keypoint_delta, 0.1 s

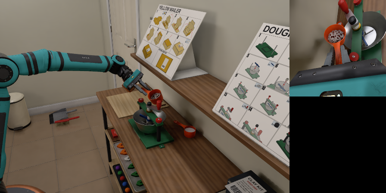R -2 540 1130, 74 58 -35, -65 48 -59, 20. Base. Camera 722, -1 45 89, 100 2 0

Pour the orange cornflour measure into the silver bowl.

R505508493496498496523486525 B500500500
